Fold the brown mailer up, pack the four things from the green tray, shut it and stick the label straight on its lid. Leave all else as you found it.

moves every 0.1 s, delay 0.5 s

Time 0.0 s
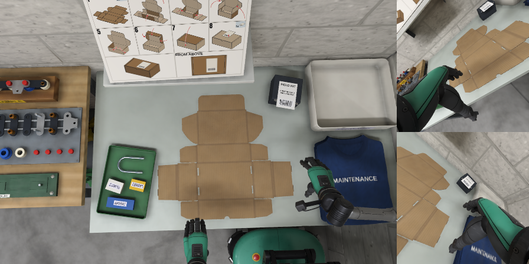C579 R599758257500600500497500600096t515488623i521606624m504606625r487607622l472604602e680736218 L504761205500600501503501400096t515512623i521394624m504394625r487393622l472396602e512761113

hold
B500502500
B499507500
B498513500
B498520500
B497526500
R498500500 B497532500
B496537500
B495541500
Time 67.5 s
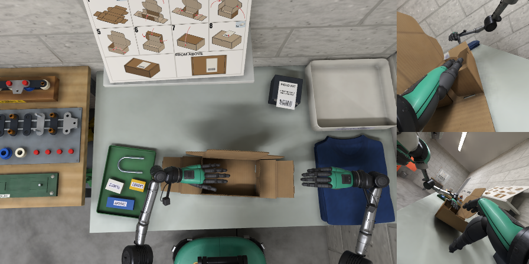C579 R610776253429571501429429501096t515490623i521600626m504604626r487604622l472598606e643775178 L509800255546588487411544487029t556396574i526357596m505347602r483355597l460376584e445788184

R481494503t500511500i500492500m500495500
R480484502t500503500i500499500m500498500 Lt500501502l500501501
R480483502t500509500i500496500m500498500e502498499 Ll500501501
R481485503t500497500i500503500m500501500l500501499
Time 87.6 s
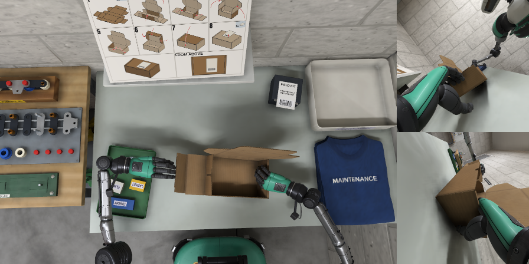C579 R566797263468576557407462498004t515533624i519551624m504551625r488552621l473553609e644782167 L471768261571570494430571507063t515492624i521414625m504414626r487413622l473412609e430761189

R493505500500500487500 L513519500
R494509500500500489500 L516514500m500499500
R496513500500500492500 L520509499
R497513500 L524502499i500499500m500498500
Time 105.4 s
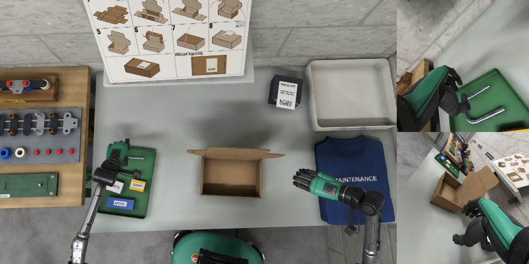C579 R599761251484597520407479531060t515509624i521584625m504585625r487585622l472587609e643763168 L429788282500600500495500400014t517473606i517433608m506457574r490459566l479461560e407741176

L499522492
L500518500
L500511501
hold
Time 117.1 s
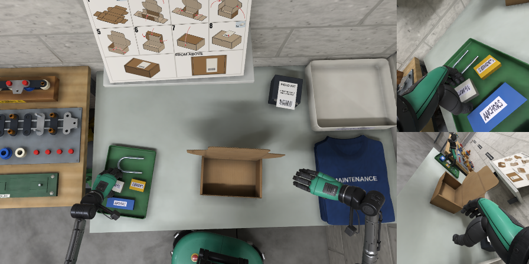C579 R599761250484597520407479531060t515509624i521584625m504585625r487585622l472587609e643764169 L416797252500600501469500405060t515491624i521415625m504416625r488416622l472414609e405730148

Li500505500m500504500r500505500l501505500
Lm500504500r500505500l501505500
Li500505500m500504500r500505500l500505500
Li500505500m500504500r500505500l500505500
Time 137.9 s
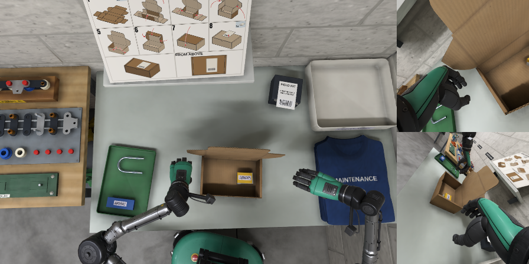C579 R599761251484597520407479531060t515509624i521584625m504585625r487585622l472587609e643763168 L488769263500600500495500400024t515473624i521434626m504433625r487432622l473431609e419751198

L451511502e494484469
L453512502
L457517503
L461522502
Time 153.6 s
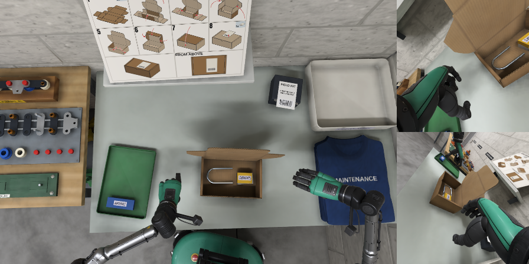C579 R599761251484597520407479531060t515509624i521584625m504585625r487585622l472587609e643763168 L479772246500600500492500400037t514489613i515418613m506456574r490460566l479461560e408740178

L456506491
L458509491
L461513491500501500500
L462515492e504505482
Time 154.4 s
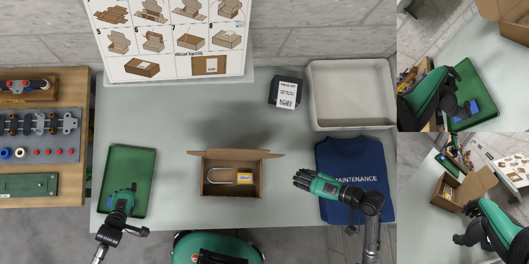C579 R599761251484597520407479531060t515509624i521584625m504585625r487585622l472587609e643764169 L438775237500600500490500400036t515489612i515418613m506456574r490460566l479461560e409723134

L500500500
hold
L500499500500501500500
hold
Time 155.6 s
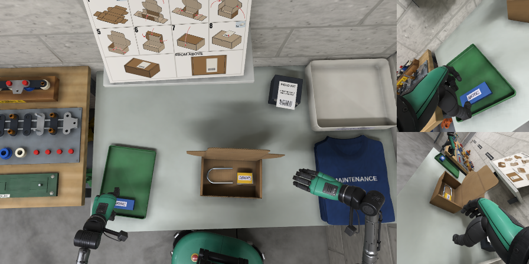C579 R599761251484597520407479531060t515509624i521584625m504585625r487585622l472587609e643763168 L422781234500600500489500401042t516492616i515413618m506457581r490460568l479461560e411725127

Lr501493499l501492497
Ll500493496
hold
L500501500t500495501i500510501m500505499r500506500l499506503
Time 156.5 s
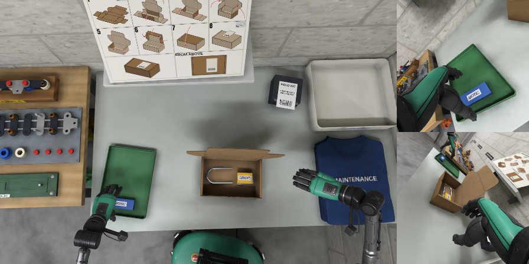C579 R599761251484597520407479531060t515509624i521584625m504585625r487585622l472587609e643763168 L422781234500600500489500401096t515512623i521394624m504394626r488393622l473399604e411725127

L500506500t500495500i500503500m500505500r500504500
L501506499t500497500m500499500r500504500l500501500
L501506499t501491500i500504500m501500500r500502500
L500506500t500498500i500501500m500501500
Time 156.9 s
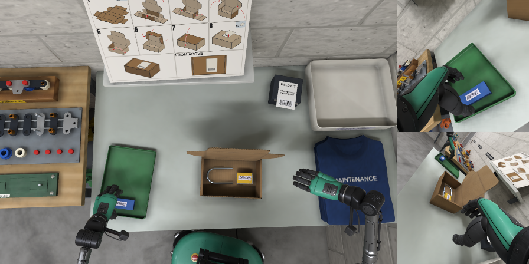C579 R599761251484597520407479531060t515509624i521584625m504585625r487585622l472587609e643763168 L423784234500600500489500401074t515497624i521412625m504406625r488405622l473411609e411725127

L500506500t500501500
L500506500
L501510500t500503500i500499500
L501517500
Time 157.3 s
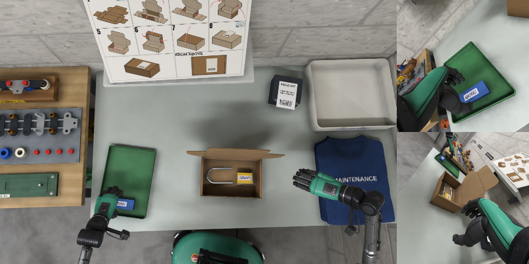C579 R599761251484597520407479531060t515509624i521584625m504585625r487585622l472587609e643763168 L423786234500600500489500401058t515490624i521417625m504416625r488415622l472414609e411725128

L500519499
L500514500
L500507500
hold
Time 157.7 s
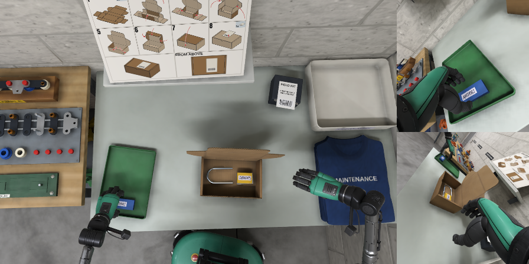C579 R599761251484597520407479531060t515509624i521584625m504585625r487585622l472587609e643763168 L423789234500600500489500401056t515488624i521418625m504417625r488417622l472415609e411725128

hold
hold
Lt500495500i500505500m500505500r500505500l500505500
L500500500
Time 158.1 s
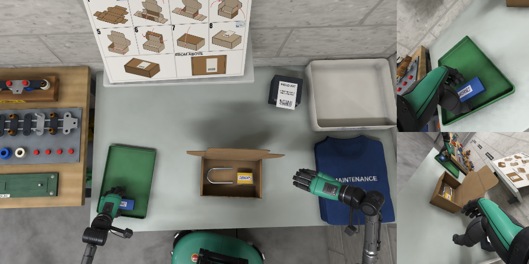C579 R599761251484597520407479531060t515509624i521584625m504585625r487585622l472587609e643763168 L423796234500600500489500401057t515489624i521418625m504417625r488417622l472415609e410724130

Lt500495500i500505500m500505500r500505500
Lt500496500i500505500m500505500r500505500l500504500
Lt500496500i500505500m500505500r500505500l500504500
Lt500496500i500505500m500505500r500505500l500504500
Lt500501500i500505500m500505500r500506500l500504500
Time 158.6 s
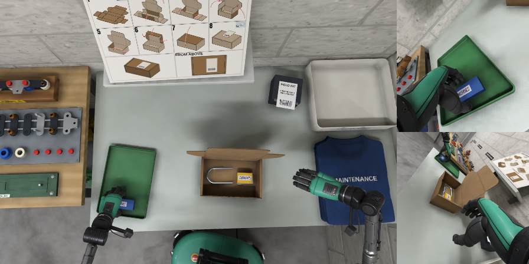C579 R599761251484597520407479531060t515509624i521584625m504585625r487585622l472587609e643763168 L423797234500600500489500401056t515489624i521418625m504418625r488417622l472416609e410724130

Li500505500m500505500r500506500l500504500
Li500502500m500505500r500506500l500505500
Li500499500m500505500r500506500l500505500
Lm500505500r500503500l500505500
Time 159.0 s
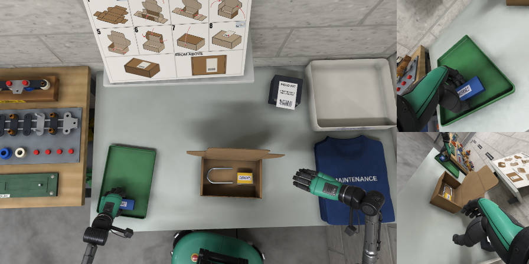C579 R599761251484597520407479531060t515509624i521584625m504585625r487585622l472587609e643763168 L423797234500600500489500401043t515483624i521425625m504424625r488424622l472422609e410724130

Lt500497500i500501500m501500500l500505500
Lt500490499i500505499m500500499r500502499
Lt500484498i500508499m500501499r500503499
Lt500482497i500508498m500504498
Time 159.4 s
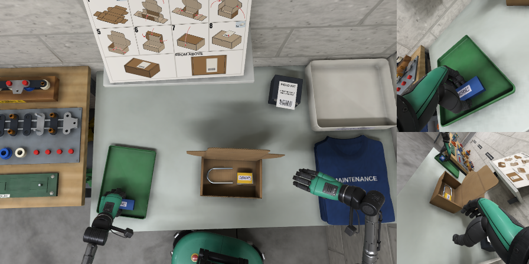C579 R599761251484597520407479531060t515509624i521584625m504585625r487585622l472587609e643763168 L423797234500600500489500401039t515484624i521430625m504430625r488431622l472427609e410724130

Lt500484497
Lt500483497i500510498m500506499l500502500
hold
Lr500504499
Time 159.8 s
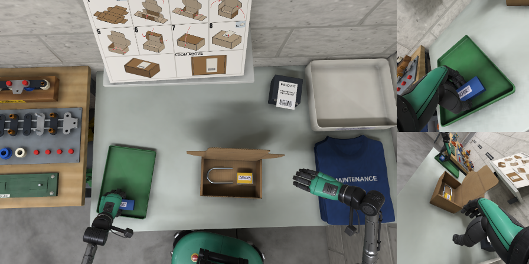C579 R599761251484597520407479531060t515509624i521584625m504585625r487585622l472587609e643763168 L423797234500600500489500401038t516484624i521431625m504432625r488433622l472433609e410724130

Lt499483497i500509498
hold
L500497500
L500493500
L502485500
L505476501
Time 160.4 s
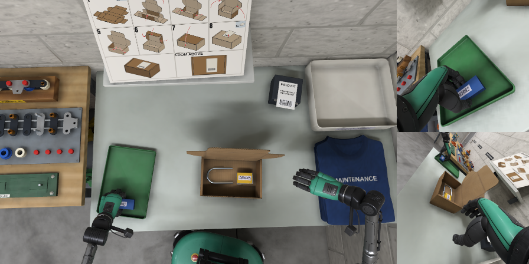C579 R599761251484597520407479531060t515509624i521584625m504585625r487585622l472587609e643763168 L423797234500600500489500401035t516482624i521432625m504433625r487434622l472436609e410724130

L512469503500504500500e500504498
L520467505500510500500
L527468507500514500500
L531471509500515500500
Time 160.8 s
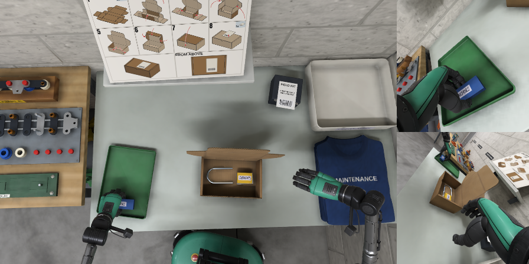C579 R599761251484597520407479531060t515509624i521584625m504585625r487585622l472587609e643763168 L423795234500600500489500401035t516482624i521432625m504433625r487434622l472436609e410724130

L533476509500515499500
L534481509500515499500
L535486509500515500500
L534490509500515500500
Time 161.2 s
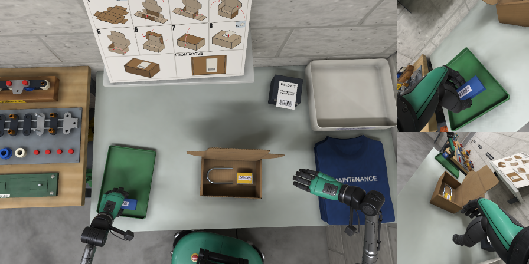C579 R599761251484597520407479531060t515509624i521584625m504585625r487585622l472587609e643763168 L430782236500600500480500402035t516482624i521432625m504433625r487434622l472436609e410725129

L534492509500515499500
L534492509500514499500
L535493508500514500500
L536494508500515500500t498483497
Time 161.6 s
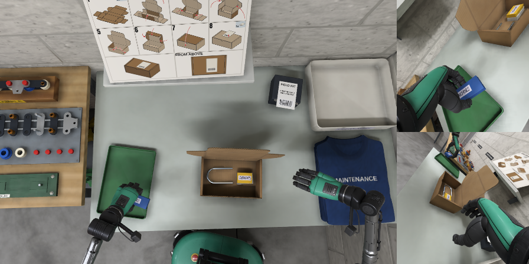C579 R599761251485597520407479531060t515509624i521584625m504585625r487585622l472587609e643763168 L444772240500600500458500409035t516482624i521432625m504433626r487434622l472436609e407728138

L537495509500516500500
L538497510500517500500
L540499511500518499500
L541500511500518499500
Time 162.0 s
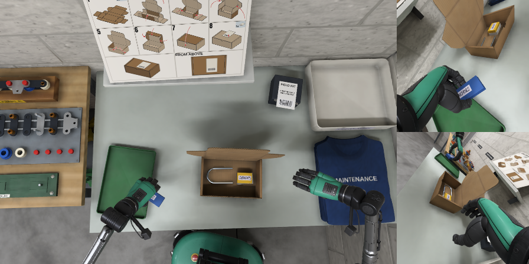C579 R599761251485597520407479531060t515509624i521584625m504585625r487585622l472587609e643763168 L459769244500600500439500421035t516482624i521432625m504433626r487434622l472436609e405731151

L542501511501518500500
L542501511501518500500
L542501510500518499500e524513543
L542501510500518499500
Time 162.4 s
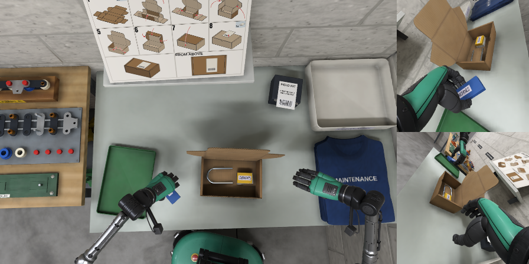C579 R599761251485597520407479531060t515509624i521584625m504585625r487585622l472587609e643763168 L476768248500600500421499439035t515482624i521432625m504433625r487434622l472436609e405736168

L542500511501518500500
L542501511501518500500
L542501510500518499500
L542501510500518499500
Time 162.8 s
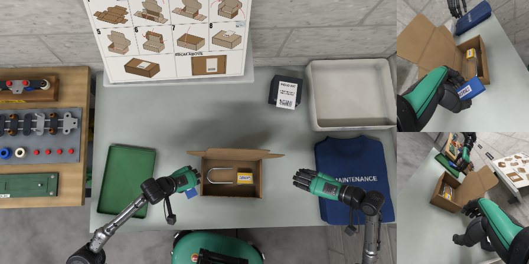C579 R599761251485597520407479531060t515509624i521584625m504585625r487585622l472587609e643763168 L494769253500600500407500462035t515482624i521432625m504433625r487434622l472436609e413744189

L532500508501514500500
L515500503
L503499500
hold
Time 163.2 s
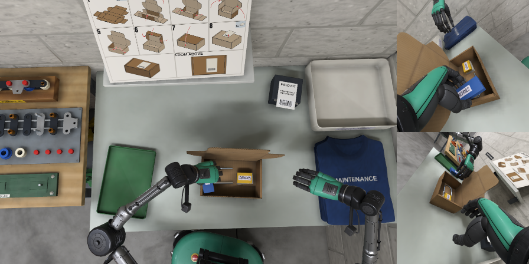C579 R599761251485597520407479531060t515509624i521584625m504585625r487585622l472587609e643763168 L513769258500600500401500489035t515482625i521432625m504433625r487434622l472436609e426749207

hold
hold
L499518499e495504496
L499536498500499500500e492510493
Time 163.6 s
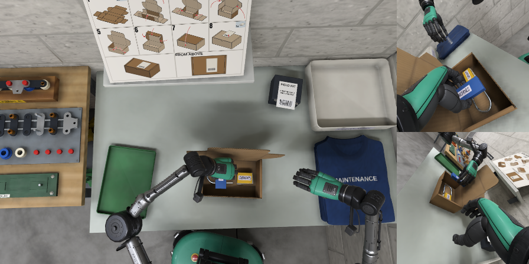C579 R599761251484597519407479531060t515509624i521584625m504585625r487585622l472587609e643763169 L524770261500600500400500505035t515482624i521432625m504433626r487434622l472436609e440751217

L499544498e492514492
L499542498500499499500e493514493
L500533498
L500522499
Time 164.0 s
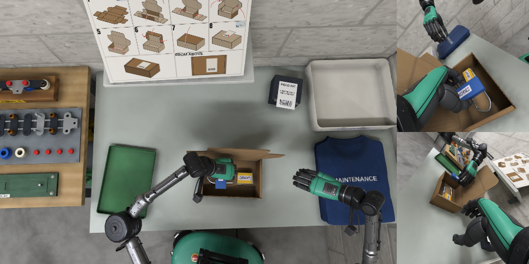C579 R599761251484597520407479531060t515509624i521584625m504585625r487585622l472587609e643763168 L524771261500600500400500505035t515482624i521432625m504433625r487434622l472436609e439751217

L500512499
L500507499t499487498i499506499m500504499r501503499
L500503499t500496500i500502500m500501500r500501500
Lt500501500i500499500m500499500r500499500l500499500
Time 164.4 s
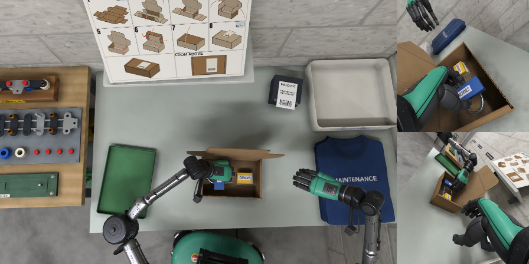C579 R599761251484597519407479531060t515509624i521584625m504585625r487585622l472587609e643763168 L523790260500600500400500504035t515482625i521432625m504433626r487434622l472436609e436756214

L500499500t500501500m500499500r500499500l500498500
Lt500501500i500498500m500498500r500498500l500497500
Lt500502500i500498500m500497500r500497500l500497500
Lt500505500i500493500m500493500r500493500l500493500
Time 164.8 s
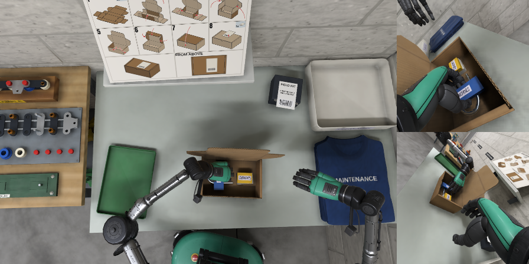C579 R599761251484597520407479531060t515509624i521584625m504585625r487585622l472587609e643763169 L523795260500600500400500504035t515483625i521432626m504433626r487434622l472436609e435759212

Lt500506500i500490500m500490500r500490499l500487500
Lt500502500r500490499l500486500
Lt500498500l501491500
hold
hold
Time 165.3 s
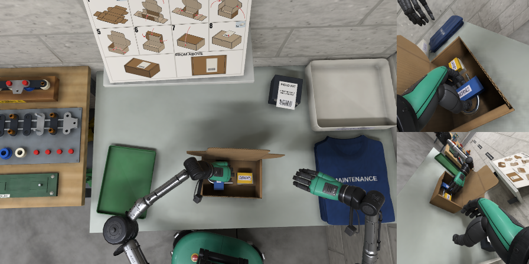C579 R599761251484597520407479531060t515509624i521584625m504585625r487585622l472587609e643763169 L523795260500600500400500504041t515485625i521429626m504429626r487430622l472432609e435759212

hold
hold
L500488500
L500475500
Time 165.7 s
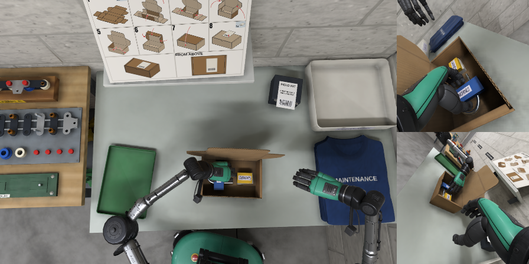C579 R599761251484597520407479531060t515509624i521584625m504585625r487585622l472587609e643763169 L524795260500600500400500504052t515487625i521420626m504420626r487419621l472418610e435759212

L500467499500500501500
L499466499
L495468500
L489472500500499500500t500496500i500503500m500504500r500503500l500501500
L478478500500495500500t500494500i500505500m500505500r500505500l500503500
L468484499499491500500t500497499i500501499m500501499r500505500l500505500e476489483
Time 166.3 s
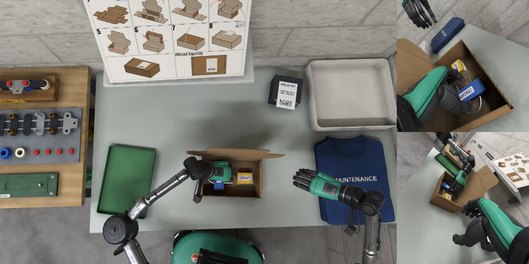C579 R599761251484597520407479531060t515509624i521584625m504585625r487585622l472587609e643763169 L524790260500600500400500504052t515487625i521420626m504420626r487419621l473418610e436757213

L460490498499489500500t500493499i500503499m500502499
L455493498500488500500t500498500i500502500l500500499
L453495498500488500500t500497500i500503500l500501500
L454494499500489500500t500492499i500506500m501504500
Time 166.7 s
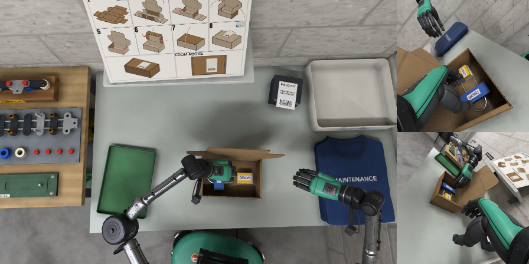C579 R599761251484597520407479531060t515509624i521584625m504585625r487585622l472587609e643763169 L521776260500600500400500503051t515486625i521420626m504421626r487420621l473418610e436753214

L454494499500489500500t500501500i500501500m500501500l500501500
L457495498499490501500i500499500
L473497499499493501500
hold
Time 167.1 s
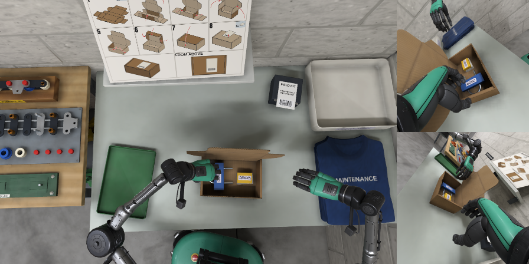C579 R599761251484597520407479531060t515509624i521584625m504585625r487585622l472587609e643763168 L505771259500600500401500487040t515479624i521425625m504424625r487424621l473423609e424749204

L500500500500500500500
hold
hold
L500499500
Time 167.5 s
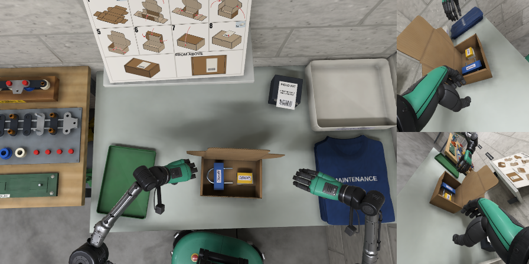C579 R599761251484597520407479531060t515509624i521584625m504585625r487585622l472587609e643763168 L485768259500600500404500471036t515478624i521427625m504426625r487425621l473423609e414745191

R500494499e497498501 L500494500e501497500
R500486499501500500500e493493502 L500486499501500500500e501493499
R500478498e491485501 L499478498e502488499
R499473498e490480501 L499474498e504487501
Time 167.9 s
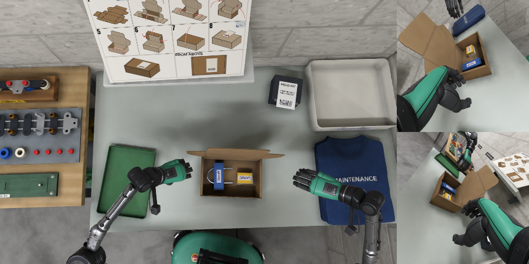C579 R599761251484597520407479531060t515509624i521584625m504585625r487585622l472587609e643763168 L483768259500600500405500469039t515480624i521426625m504426625r487425621l473423609e413744189

R500473499e490478501 L500474499e505486502
R500477500e491478500 L501477500e505486501
R500480501e493478498 L500480500e504485500
R500482500e493479498 L500482500e504486499
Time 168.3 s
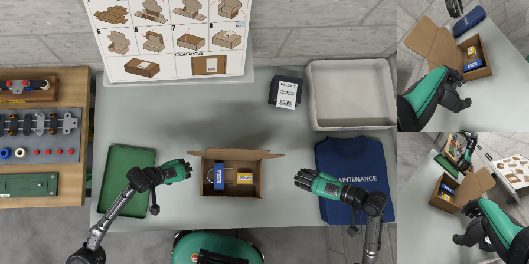C579 R599757251484597520407479530060t515509624i521584625m504585625r487585622l472587609e642762169 L483764259500600501405500469039t515480624i521426625m504426625r487425621l473423609e413743189

R500480500e492479499 L500480500e505486500
R500479500e492478499 L500479500e505486500
R500481500e493478499 L500480501e506486501
R500483501e492480499 L501482501e506488501
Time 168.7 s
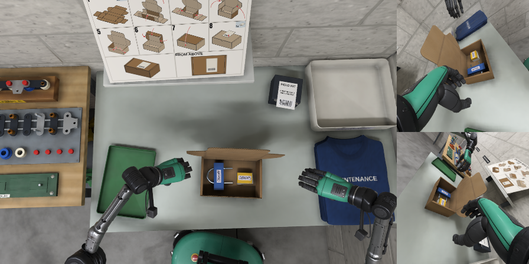C579 R599745250484597521407478530060t515509624i521584625m504585625r487585622l472587609e638753169 L483753258500600501405501469039t515480624i521426625m504426625r487425621l473423609e415737190

R500486501e492482499 L501487501e506489500
R500494501499500500500e493489499 L500493501e505495500
Re496497500 L500499500499500500500e504502501
hold
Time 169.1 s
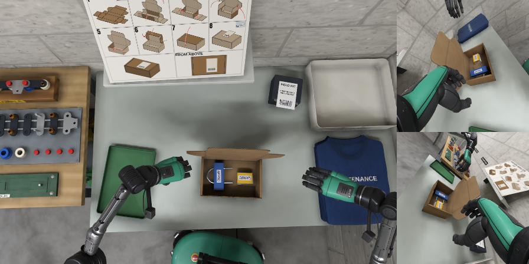C579 R599736250484597520407479530060t515509624i521584625m504585625r487585622l472587609e635743169 L482744258500600501405500469039t515480624i521426625m504426625r487425621l473423609e417731190

L500499501
hold
hold
R501498499 B500500501
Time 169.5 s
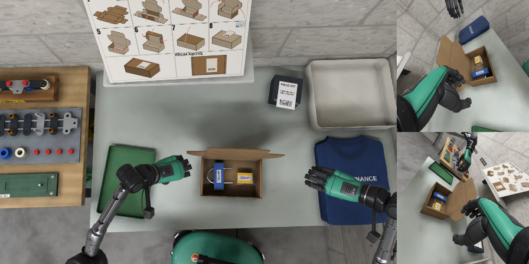C579 R599732250484597519407479530060t515509624i521584625m504585625r487585622l472587609e631736168 L483739258500600500405500469039t515480624i521426625m504426625r487425621l473423609e420726190

R504499498500501500500 B500500503
R507499497500502500500 B500500507
R509500495500502500500 B499500511
R512499493500503500500 B499500514
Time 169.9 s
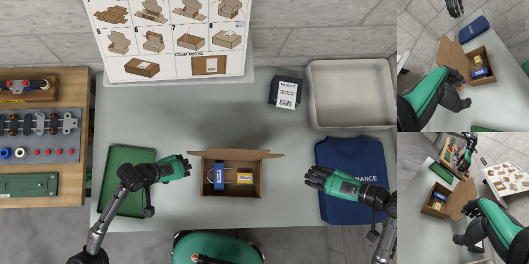C579 R599732251484597519407479530060t515509624i521584625m504585625r487585622l472587609e631736168 L483740259500600499405500469039t515480624i521426625m504426625r487425621l473423609e420727190

R514499491500503500500 B499500516
R516499490500503500500 B499500518
R518500490500504500500 B499500520
R519499490500504500500 B499500521
